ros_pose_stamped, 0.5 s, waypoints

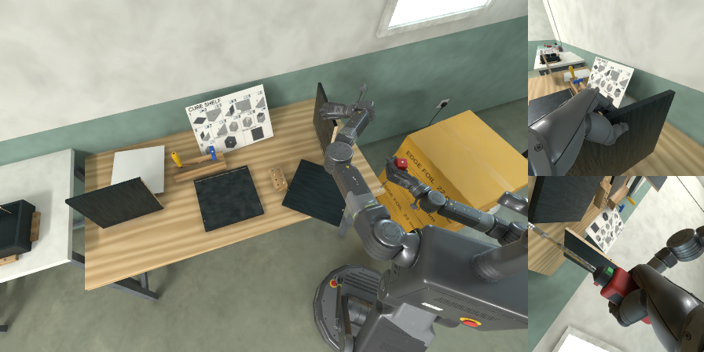R 468 185 1035, 95 32 0, -32 95 0, 0, tips 16 35 120, 21 52 123, 5 43 119, -12 48 120, -28 94 107. L 654 529 1046, 52 36 -77, 35 -92 -19, 6, tips 23 -34 124, 19 -57 125, 4 -53 124, -12 -50 120, -27 -51 109. Base. Camera -343 447 2033, 47 20 -86, 36 -93 -2
right_pose: {position: {x: 0.4682, y: 0.1854, z: 1.0351}, orientation: {x: -0.115, y: 0.698, z: 0.116, w: 0.697}}
right_gripper: {position: 0.0000}
right_thumb: {thumb_x: 0.0155, thumb_y: 0.0348, thumb_z: 0.1197}
right_index: {index_x: 0.0205, index_y: 0.0525, index_z: 0.1231}
right_middle: {middle_x: 0.0050, middle_y: 0.0435, middle_z: 0.1193}
right_ring: {ring_x: -0.0123, ring_y: 0.0482, ring_z: 0.1203}
right_little: {little_x: -0.0281, little_y: 0.0944, little_z: 0.1073}
left_pose: {position: {x: 0.6541, y: 0.5286, z: 1.0456}, orientation: {x: -0.932, y: -0.137, z: -0.302, w: 0.148}}
left_gripper: {position: 0.0061}
left_thumb: {thumb_x: 0.0234, thumb_y: -0.0338, thumb_z: 0.1239}
left_index: {index_x: 0.0195, index_y: -0.0566, index_z: 0.1252}
left_middle: {middle_x: 0.0037, middle_y: -0.0531, middle_z: 0.1242}
left_ring: {ring_x: -0.0120, ring_y: -0.0497, ring_z: 0.1204}
left_little: {little_x: -0.0272, little_y: -0.0506, little_z: 0.1086}
base: {forward: 0.0000, left: 0.0000, turn_left: 0.000}

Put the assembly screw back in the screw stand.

right_pose: {position: {x: 0.4650, y: 0.1851, z: 1.0369}, orientation: {x: -0.112, y: 0.700, z: 0.111, w: 0.696}}
right_thumb: {thumb_x: 0.0185, thumb_y: 0.0668, thumb_z: 0.1058}
right_index: {index_x: 0.0196, index_y: 0.0289, index_z: 0.1116}
right_middle: {middle_x: 0.0050, middle_y: 0.0433, middle_z: 0.1193}
right_ring: {ring_x: -0.0117, ring_y: 0.0458, ring_z: 0.1190}
right_little: {little_x: -0.0283, little_y: 0.0954, little_z: 0.1067}
left_pose: {position: {x: 0.6500, y: 0.5281, z: 1.0498}, orientation: {x: -0.931, y: -0.138, z: -0.303, w: 0.148}}
left_gripper: {position: 0.0000}
left_thumb: {thumb_x: 0.0193, thumb_y: -0.0778, thumb_z: 0.0979}
left_index: {index_x: 0.0195, index_y: -0.0296, index_z: 0.1102}
left_middle: {middle_x: 0.0054, middle_y: -0.0406, middle_z: 0.1177}
left_ring: {ring_x: -0.0122, ring_y: -0.0480, ring_z: 0.1194}
left_little: {little_x: -0.0271, little_y: -0.0505, little_z: 0.1085}
base: {forward: 0.0445, left: 0.0122, turn_left: 0.002}
